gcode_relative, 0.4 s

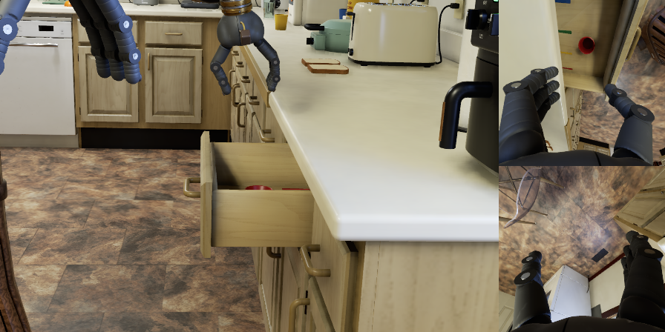R 699 -237 391, 0 0 -100, 0 100 0, 126, tips 0 -75 145, 23 74 147, 0 74 147, -23 74 147. L 364 432 263, 4 23 -97, -71 -68 -19, 72, tips 0 46 145, 23 -44 147, 0 -44 147, -23 -44 147. Camera 1277 -625 500, -62 73 -28, 75 66 3

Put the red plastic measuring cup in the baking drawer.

M2
